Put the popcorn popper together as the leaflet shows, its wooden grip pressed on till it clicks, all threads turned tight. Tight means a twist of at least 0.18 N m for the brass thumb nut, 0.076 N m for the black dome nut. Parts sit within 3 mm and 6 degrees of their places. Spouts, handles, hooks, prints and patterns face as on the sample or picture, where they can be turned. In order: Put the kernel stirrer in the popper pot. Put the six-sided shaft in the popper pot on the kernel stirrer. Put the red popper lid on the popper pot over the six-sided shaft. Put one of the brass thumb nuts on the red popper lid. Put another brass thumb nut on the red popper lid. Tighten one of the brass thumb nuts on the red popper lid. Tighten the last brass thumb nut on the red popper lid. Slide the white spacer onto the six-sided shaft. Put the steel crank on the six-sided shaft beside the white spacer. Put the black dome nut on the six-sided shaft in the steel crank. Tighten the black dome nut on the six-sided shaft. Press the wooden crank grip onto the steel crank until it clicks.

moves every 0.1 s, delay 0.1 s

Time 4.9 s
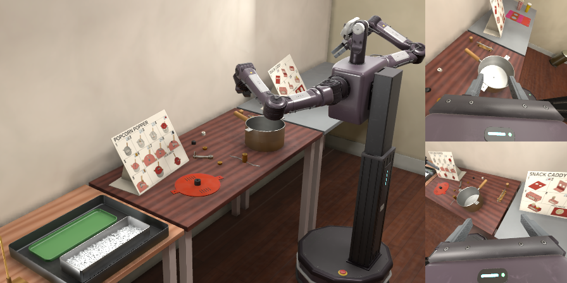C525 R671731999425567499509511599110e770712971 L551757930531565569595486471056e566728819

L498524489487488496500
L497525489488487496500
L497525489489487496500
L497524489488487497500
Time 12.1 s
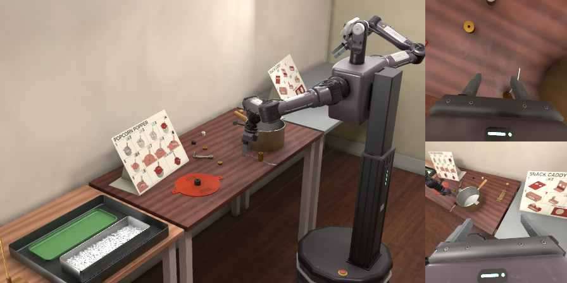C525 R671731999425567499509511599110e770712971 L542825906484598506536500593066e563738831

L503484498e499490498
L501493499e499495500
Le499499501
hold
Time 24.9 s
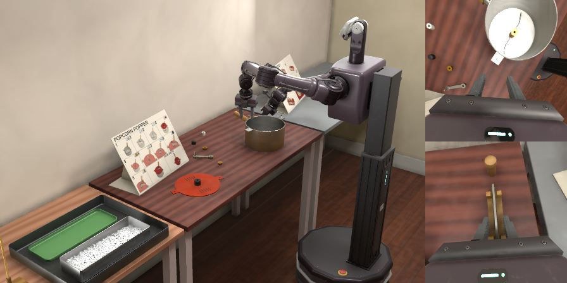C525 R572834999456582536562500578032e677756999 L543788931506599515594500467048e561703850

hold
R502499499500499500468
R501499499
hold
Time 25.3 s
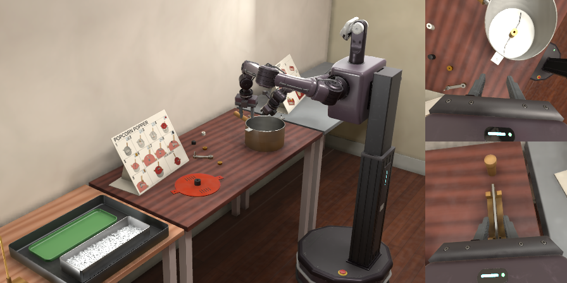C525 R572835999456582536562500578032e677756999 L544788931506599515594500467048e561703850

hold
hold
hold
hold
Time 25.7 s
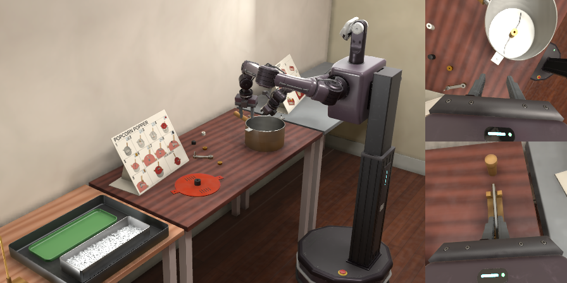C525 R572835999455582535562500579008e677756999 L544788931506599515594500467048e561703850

hold
R501487499500501501500
R501476498499502502500
R501472493497506504500
R501474488495510506500
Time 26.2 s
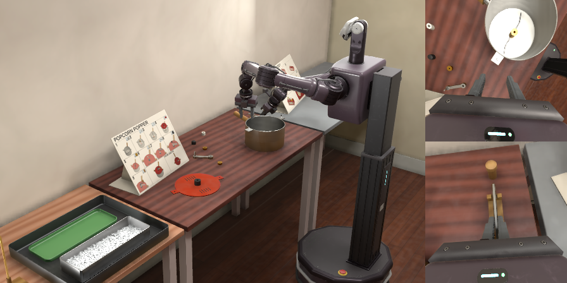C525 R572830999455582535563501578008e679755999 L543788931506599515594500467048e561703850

R501479485493512507500
R500484483491513508500
R501486483491514509500
R501486484491513509500
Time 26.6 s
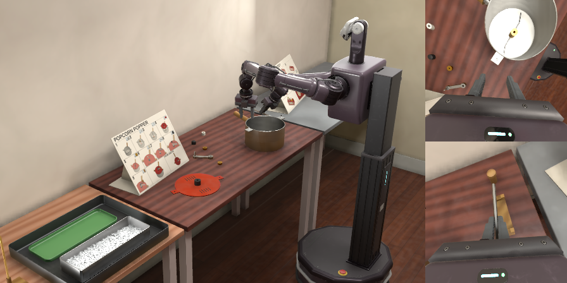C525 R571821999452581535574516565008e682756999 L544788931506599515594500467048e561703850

R501486484491513509500
R500486483491513509500
R501486483491513509500
R501486484491513508500
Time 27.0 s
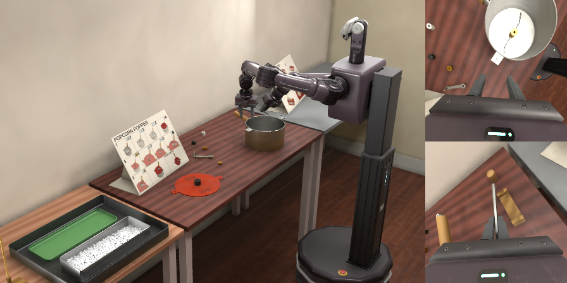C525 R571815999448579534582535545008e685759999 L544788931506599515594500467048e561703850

R500486484491513508500
R500486483490513509500
R501486483490513509500
R501486483490513508500
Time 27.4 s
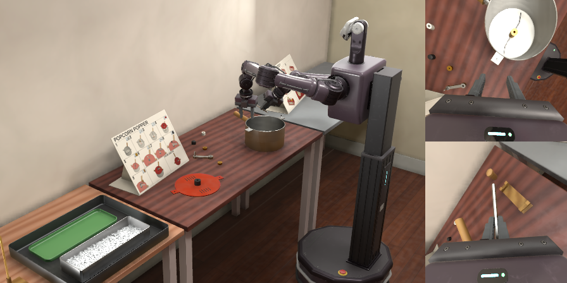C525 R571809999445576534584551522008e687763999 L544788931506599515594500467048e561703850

R500486484490512508500
R500486484490512509500
R501486483490512509500
R501486483490512508500
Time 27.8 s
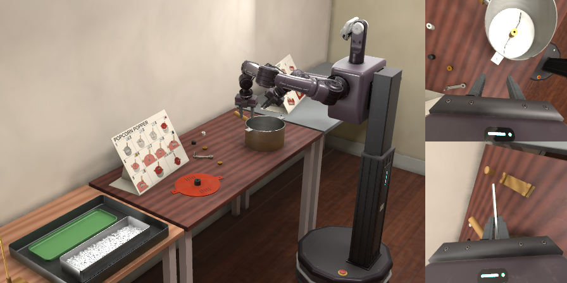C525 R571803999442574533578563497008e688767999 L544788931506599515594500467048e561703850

R501486484489512508500
R501486484489512508500
R501486484489512508500
R500486483489512508500
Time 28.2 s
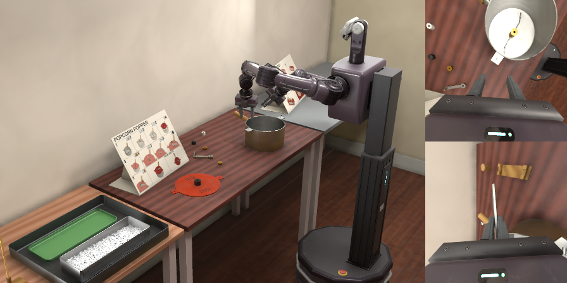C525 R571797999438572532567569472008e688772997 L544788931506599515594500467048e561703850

R501486484489512508500
R501485484489512508500
R501485484489512509500
R501486483488511509500
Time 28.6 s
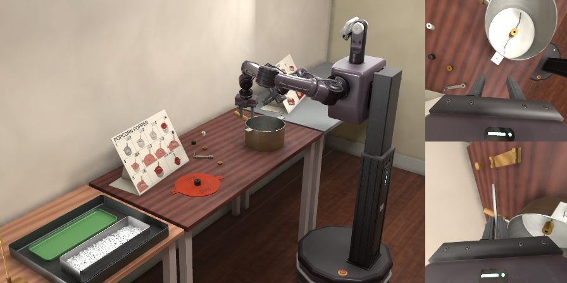C525 R571792994435570531550570449008e686778990 L544788931506599515594500467048e561703850

R501486483488511508500
R501486484488511508500
R501486484488511508500
R501486484488511508500
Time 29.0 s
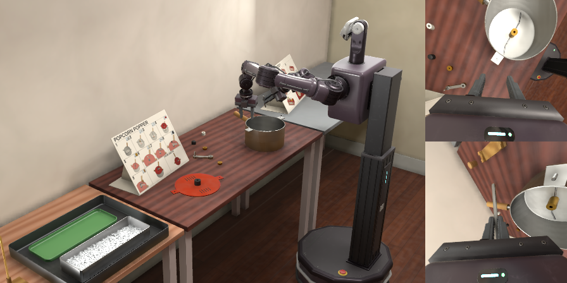C525 R571786987432567530533565431008e684784983 L544788931506599515594500467048e561703850

R501485484488511508500
R501485484488510508500
R501486484488510508500
R502487484487510508500
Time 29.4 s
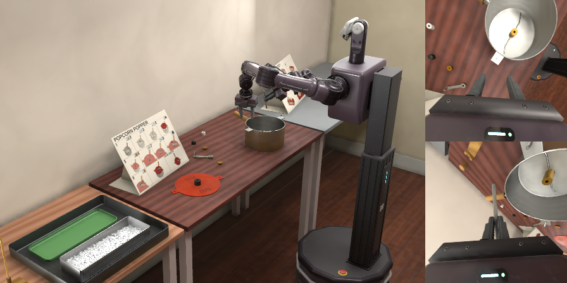C525 R571780980430564530513553416008e683788975 L543788931506599515594500467048e561703850

R501489483487510508500
R501493483487510508500
R502497484487510508500
R502501483487510508500
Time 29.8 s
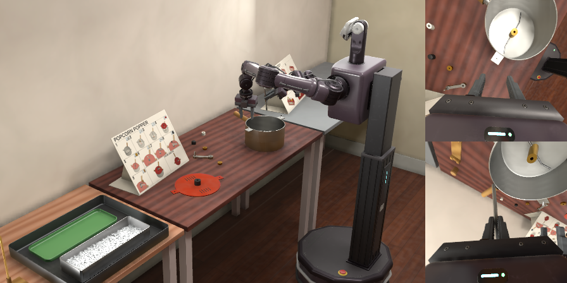C525 R571775972426561528491533406008e683788974 L543788930506599515594500467048e561703850

R501504483487510508500
R501509483487509507500
R501520483488507507500
R501530486490506506500
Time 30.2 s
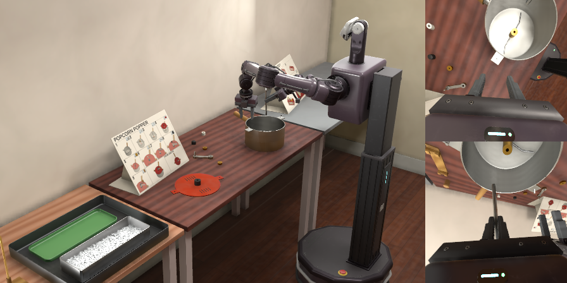C525 R571778964424558528474512404008e686784982 L543788931506599515594500467048e561703850

R501536493494504503500
R502538498497502501500e500480522
R502531499e499485515
R502521500
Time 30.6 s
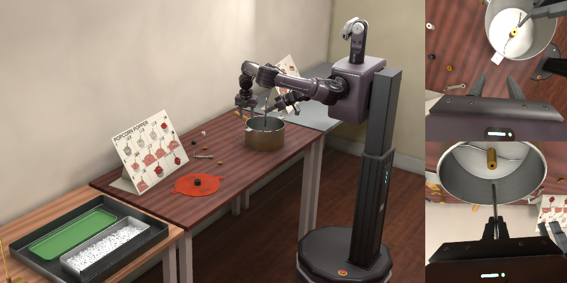C525 R571793961422557527467500406008e688773996 L543788931506599515594500467048e561703850

R502510499
hold
hold
hold
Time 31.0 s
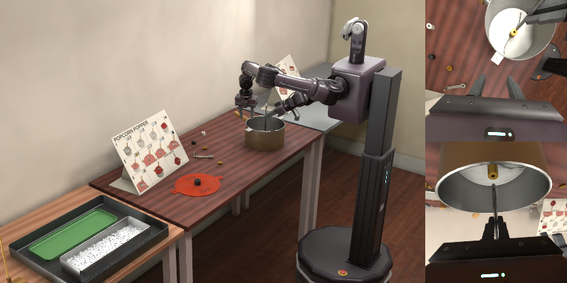C525 R571799961422557527467500406008e688771998 L544788931506599515594500467048e561703850

hold
R501508500
R501515500
R501516500
R501512500
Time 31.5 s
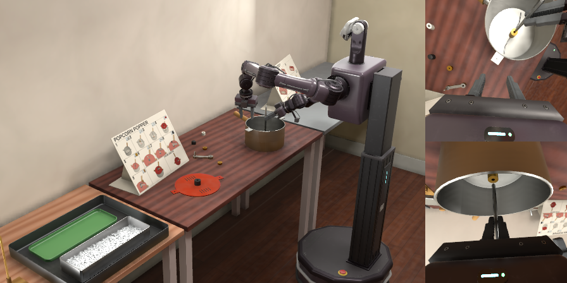C525 R571802961422557527467500406008e687770999 L543788931506599515594500467048e561703850

R502507499
hold
hold
R501499500
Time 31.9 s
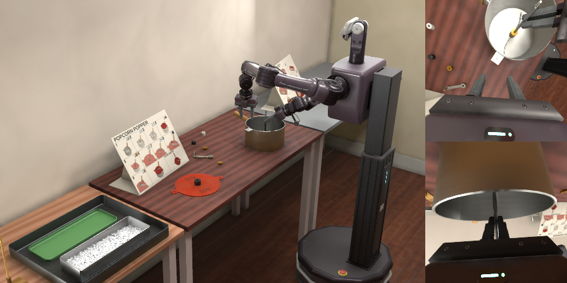C525 R571806961422557527467500406008e687770999 L543788931506599515594500467048e561703850

R501500500
R501505500
R501510499
R501511499
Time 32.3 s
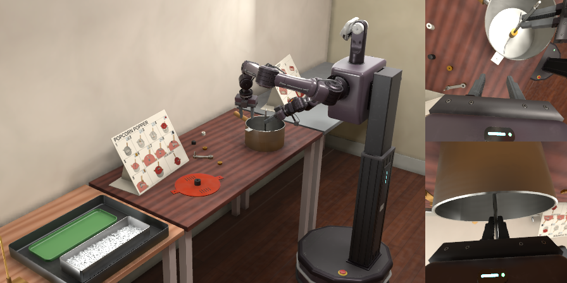C525 R571807961422557527467500406008e687770999 L544788931506599515594500467048e561703850

R502509500
R502504500
hold
hold
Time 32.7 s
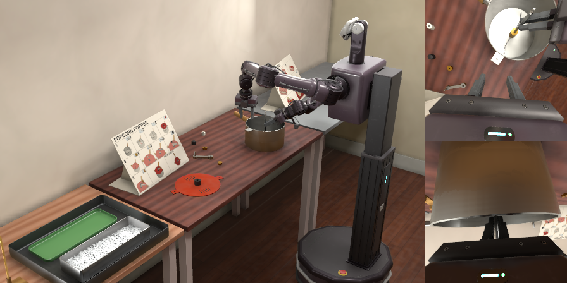C525 R571811961422557527467500406008e686770999 L543788931506599515594500467048e561703850

R501499499500500500522
hold
hold
hold
hold
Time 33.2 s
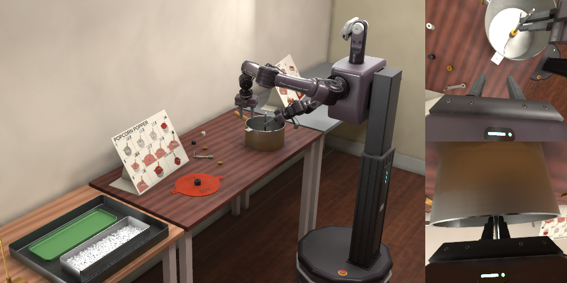C525 R571811961422557527467500406018e686770999 L543788931506599515594500467048e561703850

hold
R501500500
hold
hold
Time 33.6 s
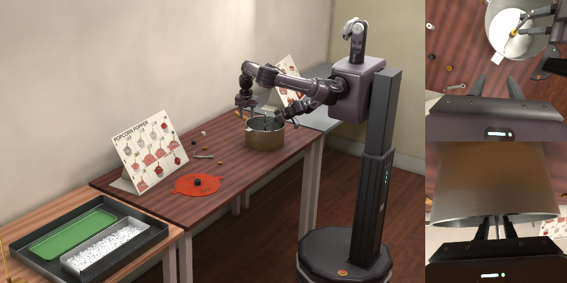C525 R571811961422557527467500406030e686770999 L543788931506599515594500467048e561703850

hold
hold
hold
R502500500
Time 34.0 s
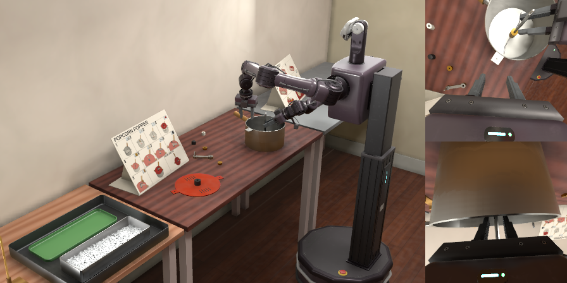C525 R571811961422557527467500406030e686770999 L543788931506599515594500467048e561703850

hold
hold
hold
R506489498 L497502492500496501512
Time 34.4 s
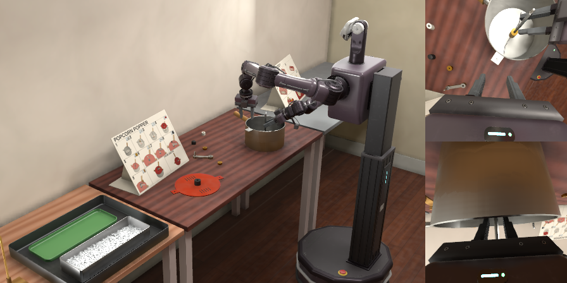C525 R571811961422557527467500406030e686770999 L543788931506599515594500467048e561703850

R513478498e508496506 L491506483500492502500
R519470504e517495508 L485509473500488502500
R523465512 L481511467501485503500
R526464521 L478513463501483503500
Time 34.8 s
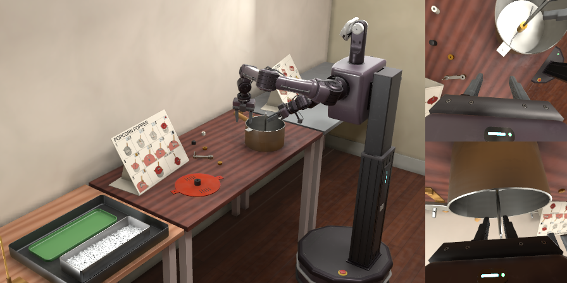C525 R577801962422557527467500406030e690768999 L538791922501599516598502480060e561705844

R528465528 L477514462501483503500
R528467530e535508493 L478513464502483503500e506508474
R526468530500500501500e523506493 L479512465502484503500
R526467531e513508490 L478512465502484503500
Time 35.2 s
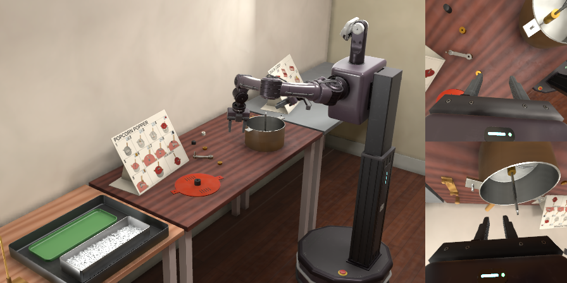C525 R589786974422556527468500405030e707771999 L528798906493598518600506506060e563709830

R527467532e504505495 L477513463503483503500
R528466533e500491505 L477513463503483503500
R528465532e509470520 L477514462503483503500
R527466531e523450528 L477513462504483503500
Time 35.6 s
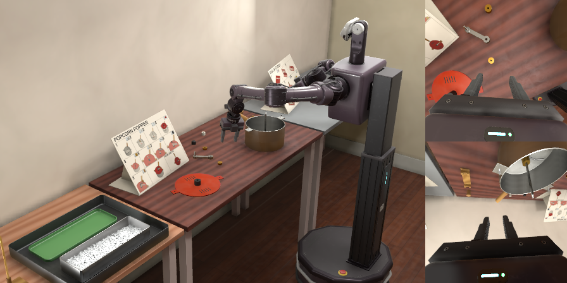C525 R600771987422556527468500405030e713771999 L517804890484597519594509532060e567714818

R526468530e534440524 L477513462505483503500
R521474523e531451513 L477513462505483503500
R515481515500500500500e519471503 L477513461505483503500
R508489509e510488500 L477513461505483503500
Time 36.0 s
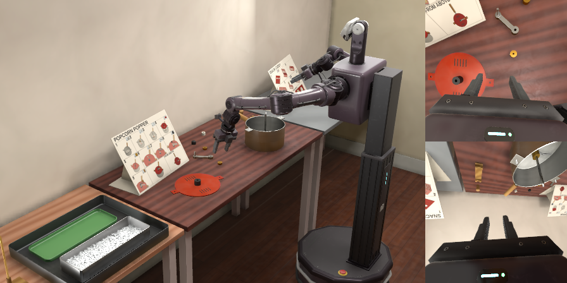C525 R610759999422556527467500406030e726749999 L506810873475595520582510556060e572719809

Re502497499 L476513462506483503500
L476513462506483503500
L476513462506484503500
L478512464507485502500
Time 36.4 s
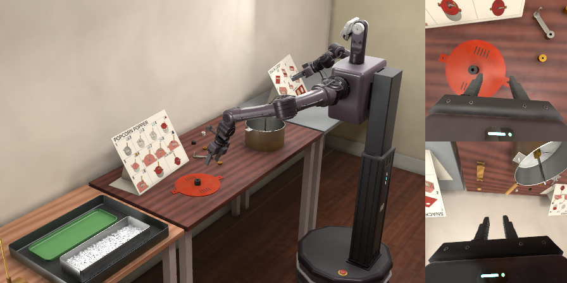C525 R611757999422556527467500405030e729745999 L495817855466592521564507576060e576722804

L481510467507486502500
L485508474505489502500
L490505482503492502500
L495502491502495501500
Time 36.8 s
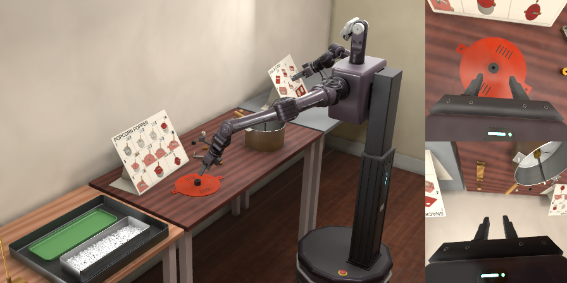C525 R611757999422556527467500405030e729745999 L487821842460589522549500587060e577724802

hold
hold
hold
hold
hold
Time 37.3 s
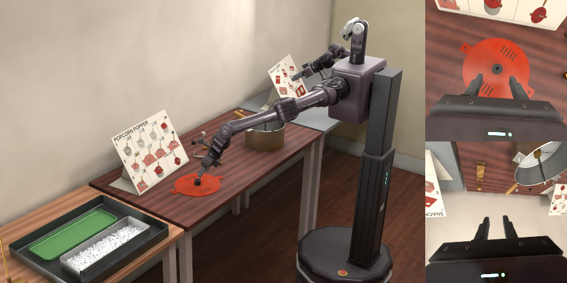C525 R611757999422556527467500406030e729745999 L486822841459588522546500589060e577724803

R502500501 L502498501
hold
hold
hold
R502499500 L498508503
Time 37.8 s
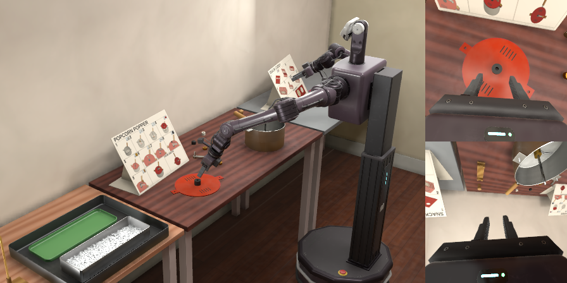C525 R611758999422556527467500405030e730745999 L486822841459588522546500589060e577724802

L493519506
L490526508e482512523
L489527508
L491523506
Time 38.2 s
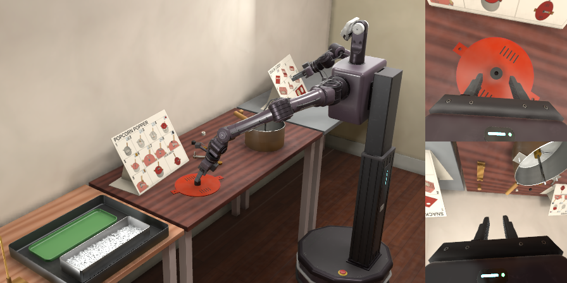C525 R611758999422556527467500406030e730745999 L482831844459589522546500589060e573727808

L493514504
L498506502500500501500
hold
hold
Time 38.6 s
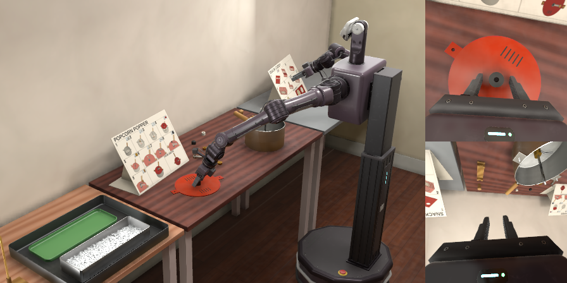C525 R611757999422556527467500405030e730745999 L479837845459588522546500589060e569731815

L501499500500500500460
L501499501500500500460
L501499501500500500460
L501498500
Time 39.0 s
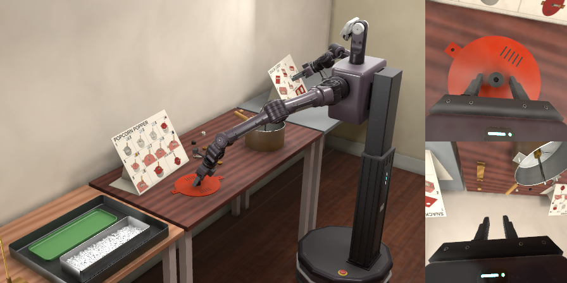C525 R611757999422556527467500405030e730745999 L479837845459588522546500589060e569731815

hold
L501498500500500501460
L501499500500500500465
hold
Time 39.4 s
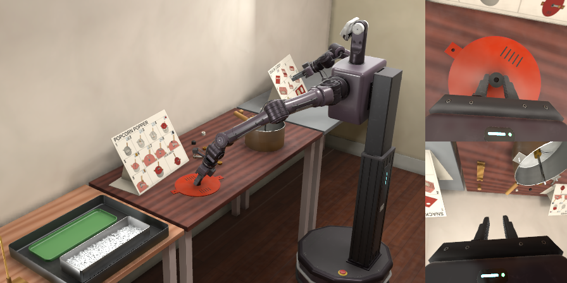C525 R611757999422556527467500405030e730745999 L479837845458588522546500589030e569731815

L502499500
hold
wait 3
L502488501
L505476503
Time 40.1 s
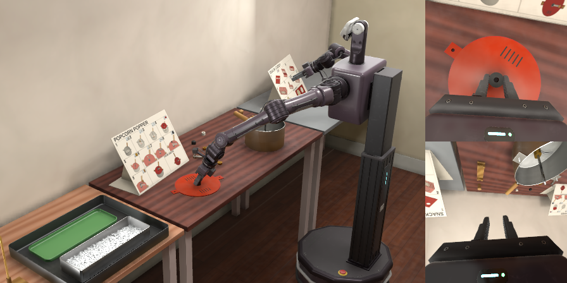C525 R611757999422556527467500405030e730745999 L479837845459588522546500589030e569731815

L513469512
L523469522500499501500
L530472530500498501500
L534476534500498500500
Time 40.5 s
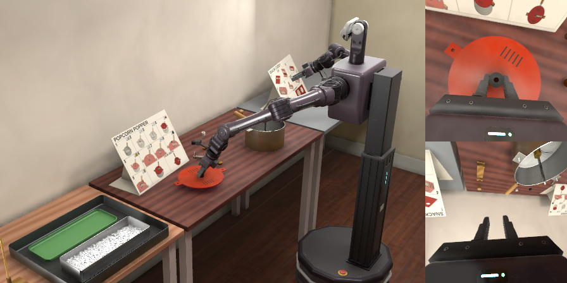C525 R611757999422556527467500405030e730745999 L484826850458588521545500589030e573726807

L535478535
L535479535500499499500
L536479535500498499500
L536478536500498500500
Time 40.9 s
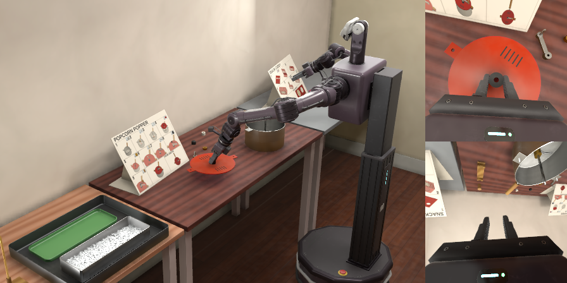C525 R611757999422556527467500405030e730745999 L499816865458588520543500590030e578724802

L536478535500498500500
L536479535501498500500
L536479535501498500500e489493513
L536479535e485489518
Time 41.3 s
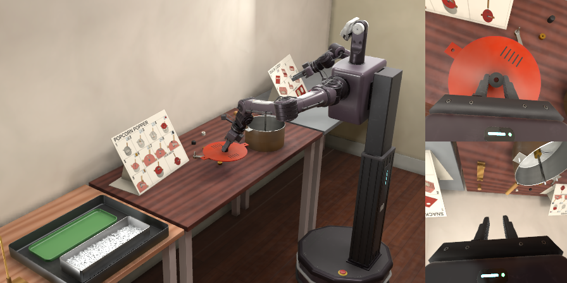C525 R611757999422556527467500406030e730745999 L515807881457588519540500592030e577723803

L536479535500499500500e481490523
L536479535500498500500
L535479535500498500500
L535479535500498499500
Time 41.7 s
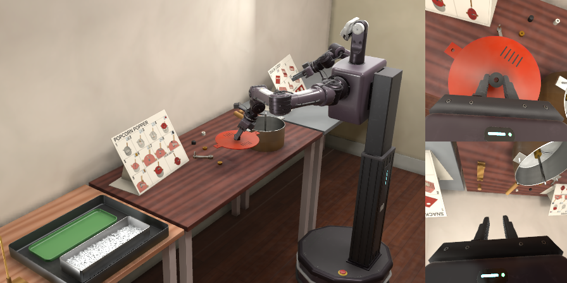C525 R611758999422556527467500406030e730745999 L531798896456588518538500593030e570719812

L536479535500498499500
L536479535500498500500e485473549
L534480533500498500500e491462551
L530481528e498461546
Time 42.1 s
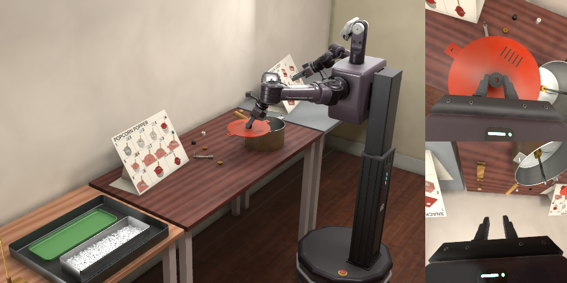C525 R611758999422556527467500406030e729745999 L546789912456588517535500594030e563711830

L523486520500499500500e503467536
L515491513e505476526
L508495506e503488513
Le501497504
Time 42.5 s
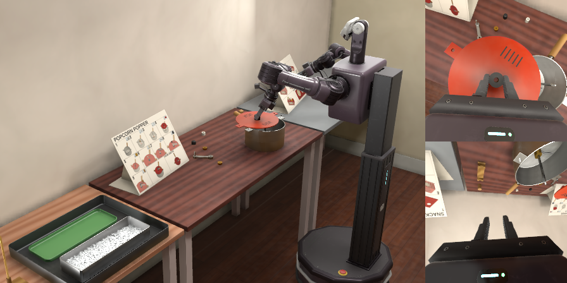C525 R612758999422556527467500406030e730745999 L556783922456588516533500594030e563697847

hold
hold
hold
hold
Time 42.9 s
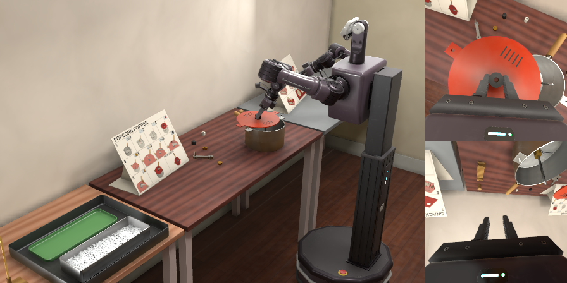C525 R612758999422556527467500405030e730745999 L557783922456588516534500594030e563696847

L500499499
L500500498
L500500498
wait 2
L505499510e502493515
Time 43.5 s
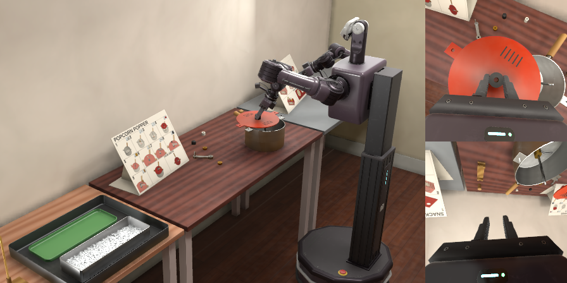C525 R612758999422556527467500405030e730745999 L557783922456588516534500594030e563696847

L509500522e505486532
L513500533e506488542
L515501539e507495546
L516501541e509498546
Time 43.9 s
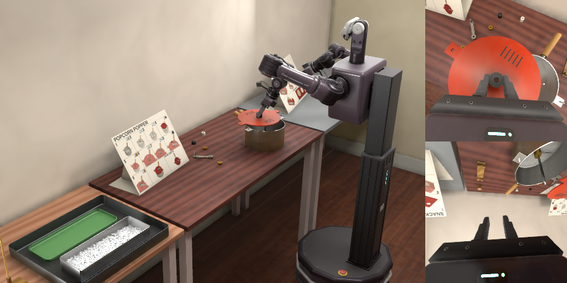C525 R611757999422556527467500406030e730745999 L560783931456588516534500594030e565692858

L516501541e516492547
L516501540e519493545
L515501539e517501541
L513505532
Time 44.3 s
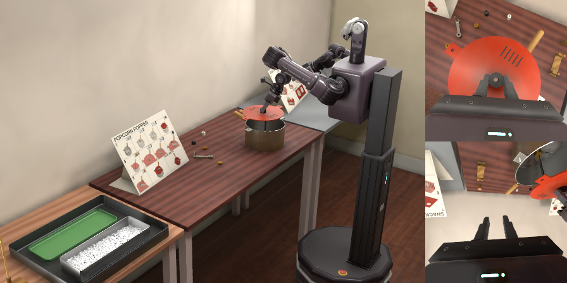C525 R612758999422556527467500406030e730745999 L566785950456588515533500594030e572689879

L509508523
L504510511
L501509501
L500505497
